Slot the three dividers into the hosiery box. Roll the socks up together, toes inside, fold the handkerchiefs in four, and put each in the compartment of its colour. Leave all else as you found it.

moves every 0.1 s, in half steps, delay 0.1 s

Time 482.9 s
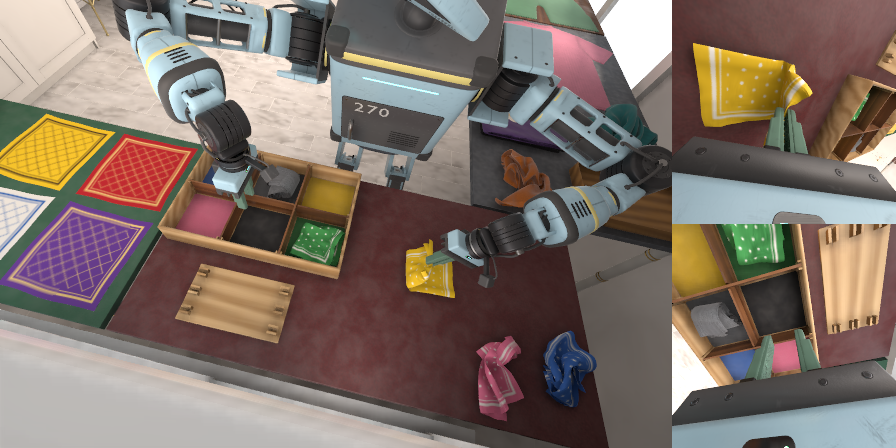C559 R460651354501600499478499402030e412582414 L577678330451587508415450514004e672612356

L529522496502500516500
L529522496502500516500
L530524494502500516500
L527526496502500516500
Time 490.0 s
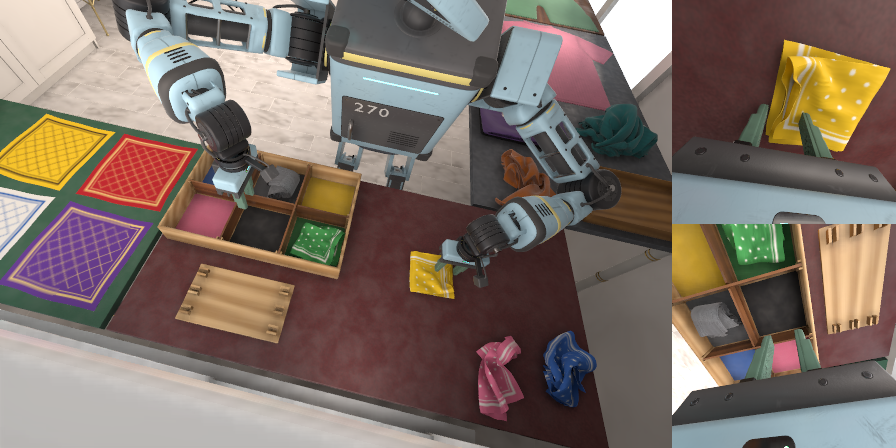C559 R460651354500600499478499402030e412582414 L596697333496600501401496516043e669638362

L496508500
L496506500500500500494
L495508502
L497508501500500500497
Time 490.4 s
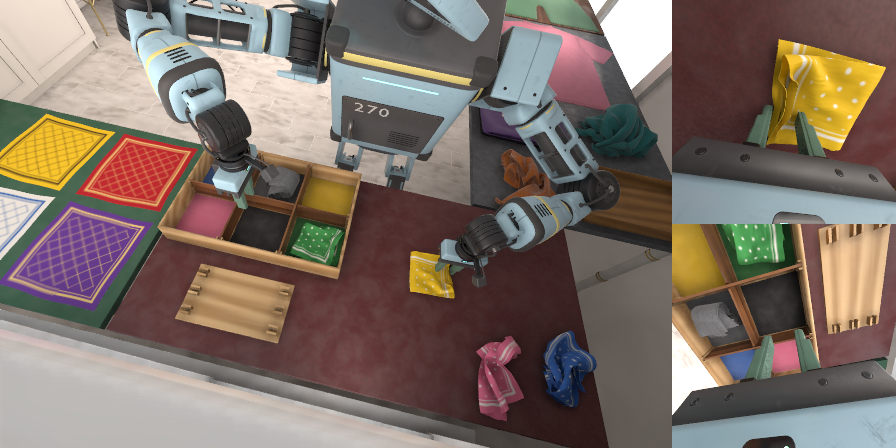C559 R460651354500600499478499402030e412582414 L594697333495600501401495516032e668638362

L496508500
L496506500500500500495
L495508502
L497508501500500500496
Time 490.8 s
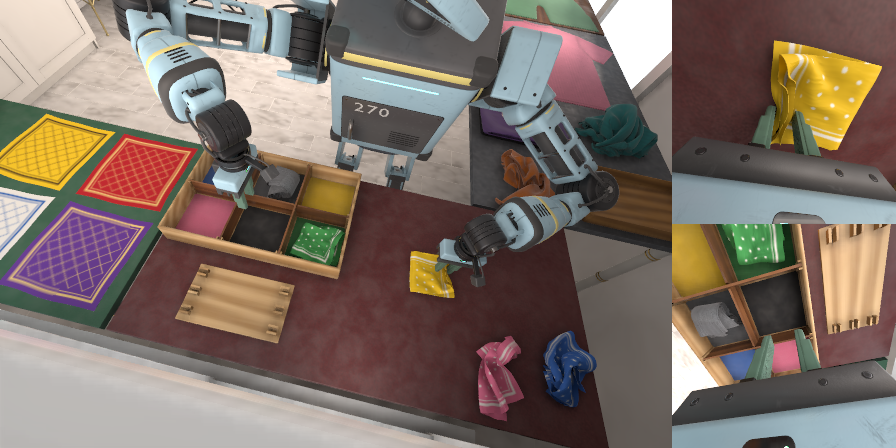C559 R460651354500600499478499402030e412582414 L594697333495600500401495516025e668639362

L495508502502500501500
L496508500502500501495
L495506502
L497508501500500500496
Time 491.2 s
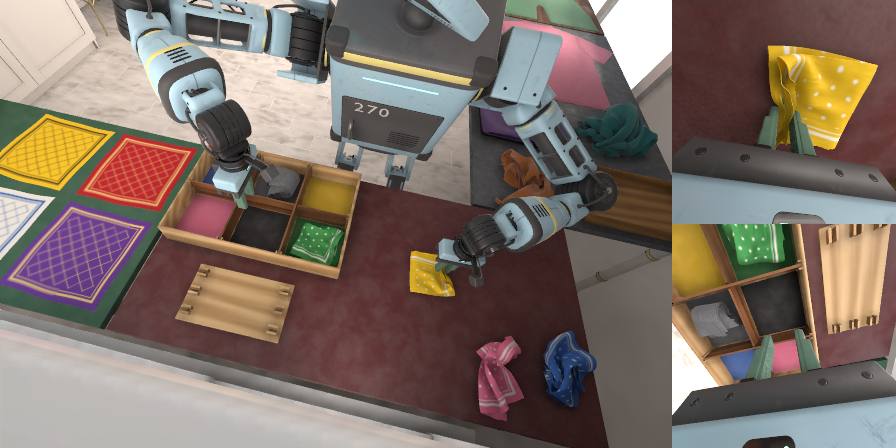C559 R460651354500600499478499402030e412582414 L592697333494600501402494516016e667639362

L495508502501500503500
L495508502501500503495
L493506502501500503500
L493508502501500503497
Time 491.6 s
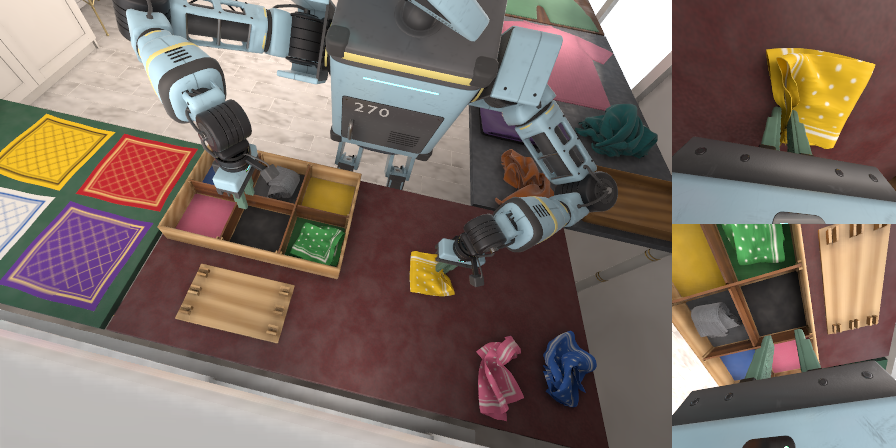C559 R460651354500600499478499402030e412582414 L592697333493600501402492516010e667639362

L493508502501500503500
L494508504501500503497
L495506502
hold
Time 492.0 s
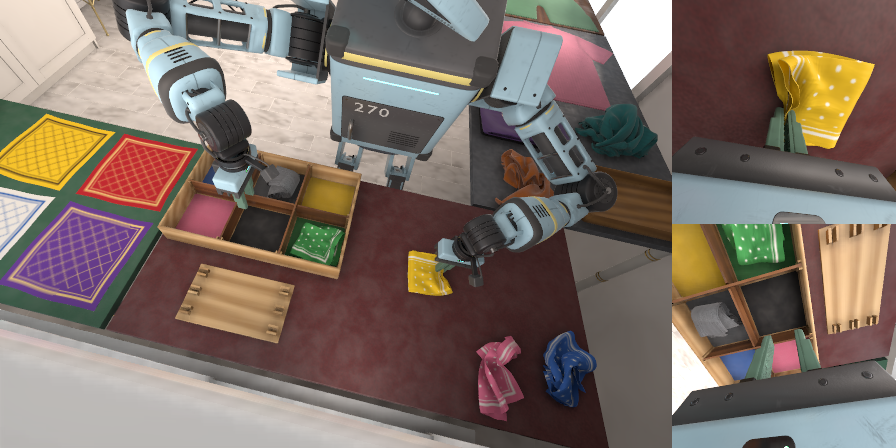C559 R460651354500600499478499402030e412582414 L591697333491600501402491516003e667639362

hold
L499508502500500500497
hold
hold
L499508502502502501504
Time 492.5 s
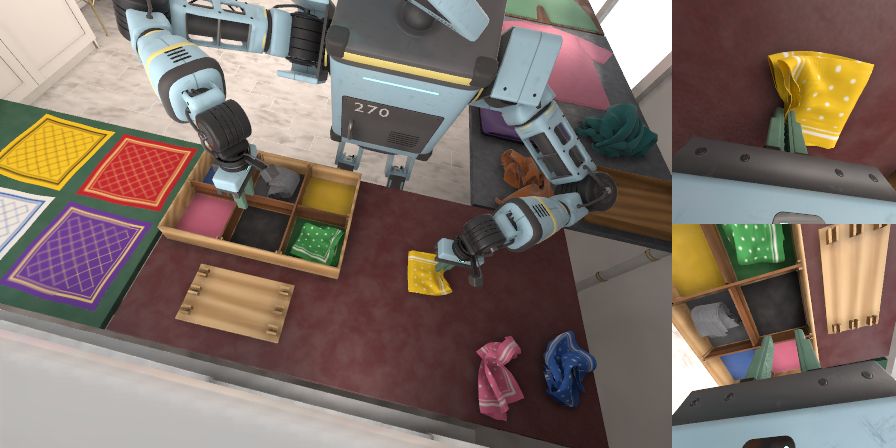C559 R460651354500600499478499402030e412582414 L591697333491600501402491516003e667639362

hold
L500500500500500500500
L499498502500500496500
L497496503499502491500
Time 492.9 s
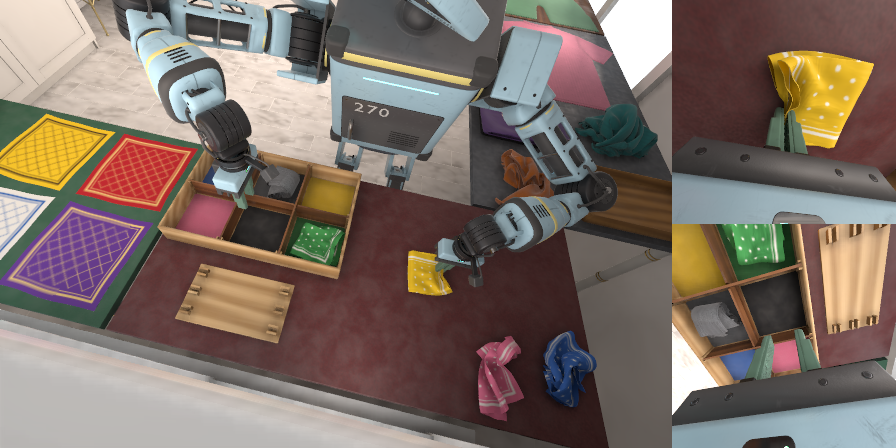C559 R460651354500600499478499402030e412582414 L591696333490600501402490516003e667639362

L494488504500504489500
L494478504499504487500
L492474503
L489474506
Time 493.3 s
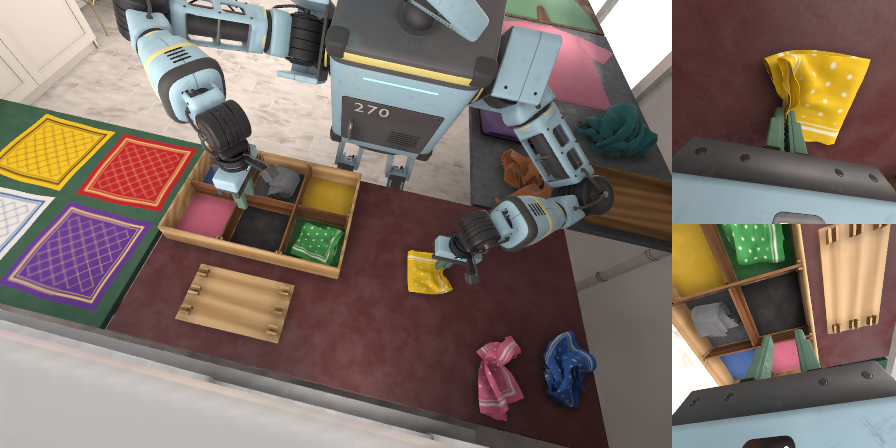C559 R460651354500600499478499402030e412582414 L590694334498600501402498518003e664640359

L489474506
L487472506
L485474505
L485474505
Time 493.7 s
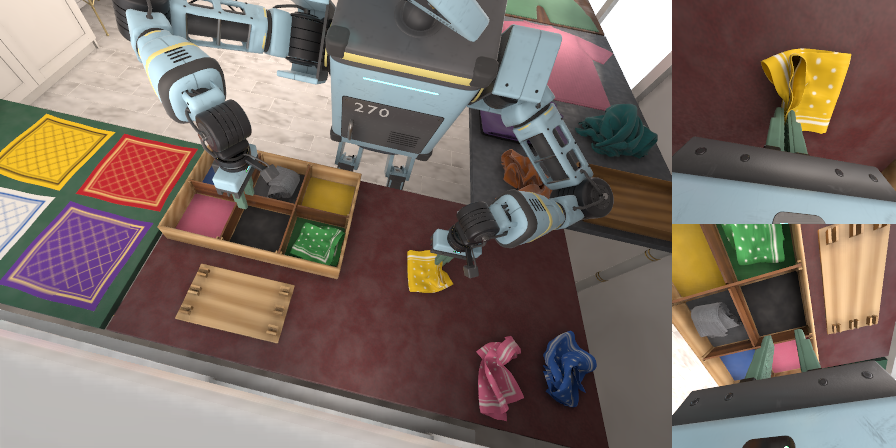C559 R460651354500600499478499402030e412582414 L588688335499600500402499519003e662639356

L490478505
L494484504
L497492503
hold
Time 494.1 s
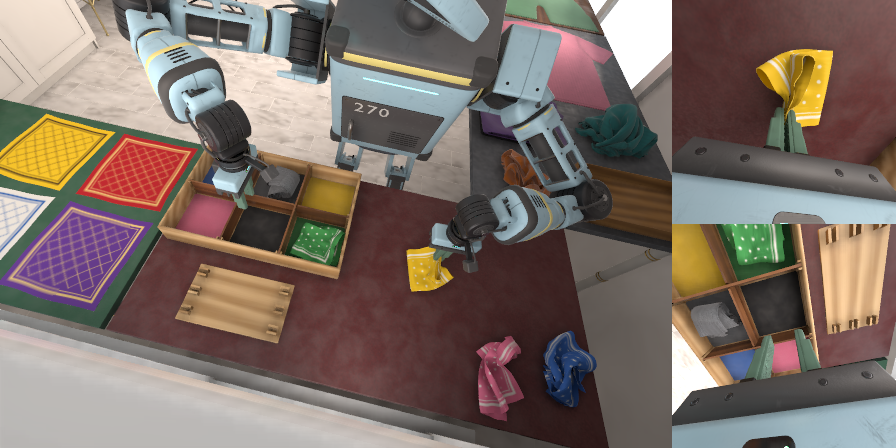C559 R460651354500600499478499402030e412582414 L585683336500600500402500519003e660638354

hold
hold
L492488503
L486474508
L479460511501502498500e479488477
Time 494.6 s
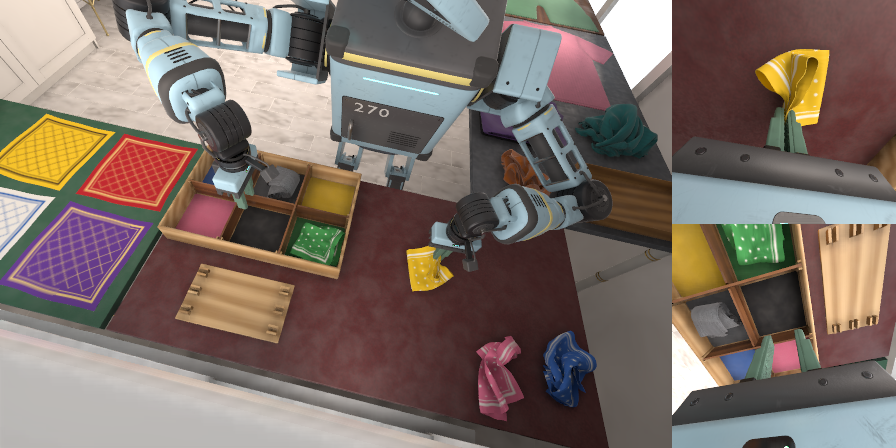C559 R460651354500600499478499402030e412582414 L585682337499600500402499519003e659638354

L473450515e477468465
L469444518500502500500e475452460
L469446518500502500500e475446460
L467448519e470444461
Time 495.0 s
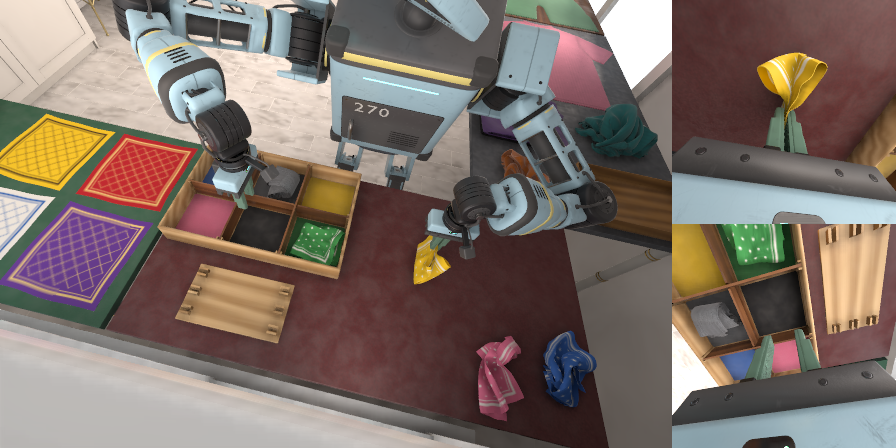C559 R460651354500600499478500402030e412582414 L579672340500600500402500520003e655632347

L465452523500502500500e467446464
L461458530e459454467
L457466535502502501500e452458469
L453476540e447472471
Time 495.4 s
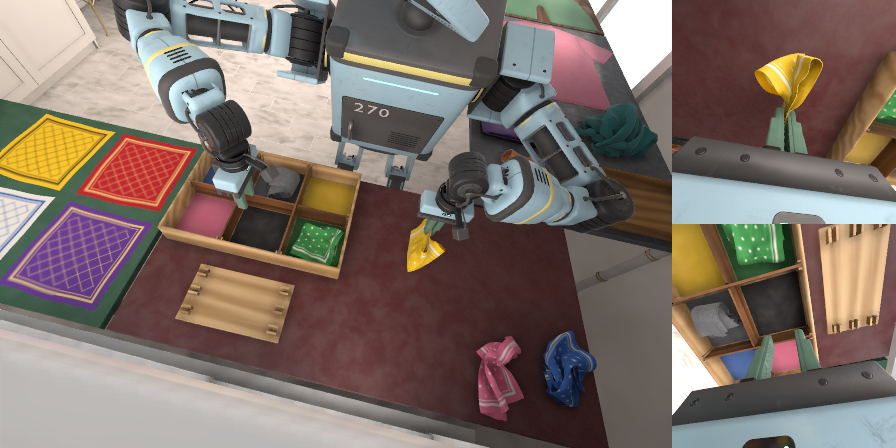C559 R460651354500600499478500402030e412582414 L572661345501600500402501521003e647621339

L451484543e441486475
L453488544e438476476
L453490544e438472478
L453490544e434484483
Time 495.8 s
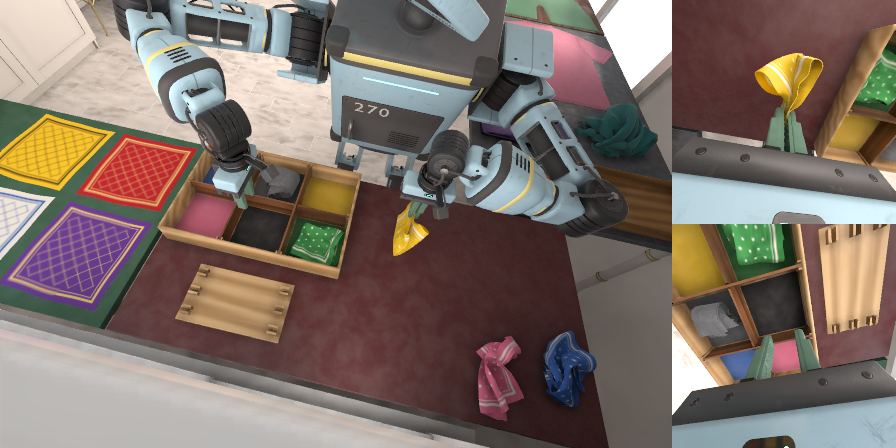C559 R460651354500600499478499402030e412582414 L562657354501600500402501522003e634615333

L451488543
L453490544
L453492544
L453490544
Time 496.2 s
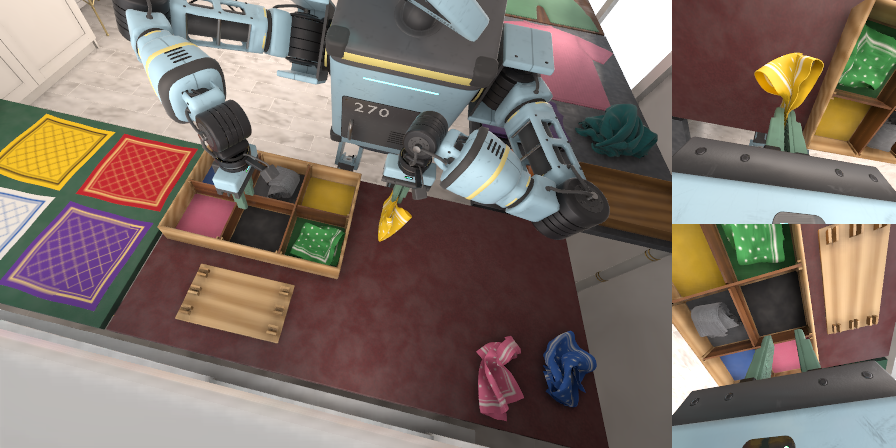C559 R460651354500600499478500402030e413582414 L551655364501600500402501522003e619612330

L453490544
L451492543
L451494543
L450498541
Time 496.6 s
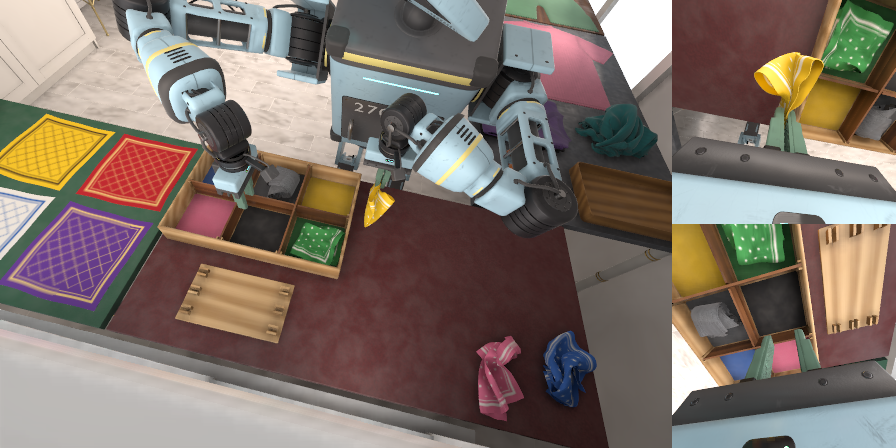C559 R460651354500600499478500402030e413582414 L541653373501600500402501522003e603611330

L449500538
L447504538
L447506538
L447508538
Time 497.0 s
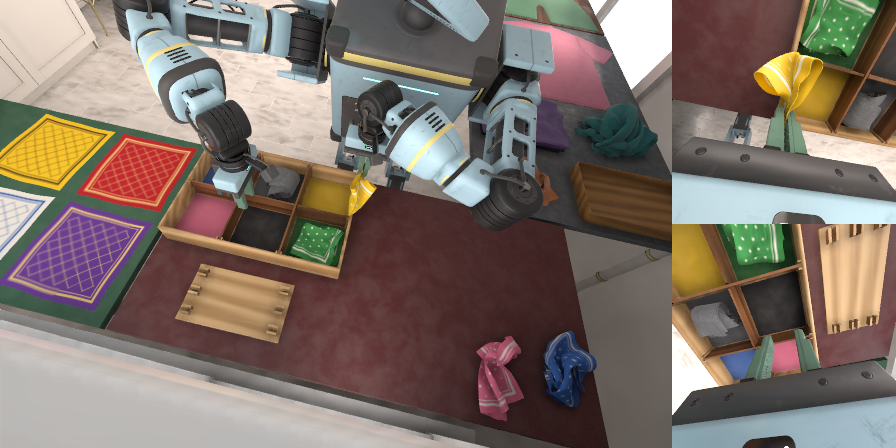C559 R460651354500600499478500402030e413582414 L530653382501600500402501522003e587611333

L447508538
L445508537
L448506534
L458506527
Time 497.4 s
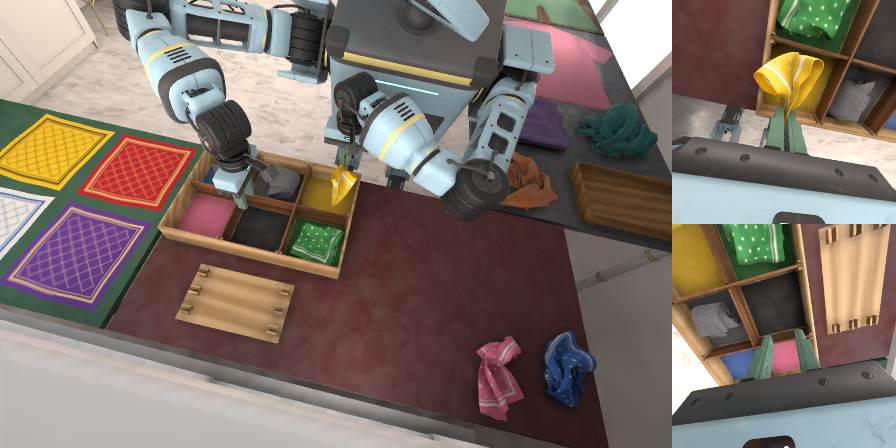C559 R460651354500600499478500402030e413582414 L518655390501600500402501522003e574611339

L471504519
L486502509
hold
L500500500
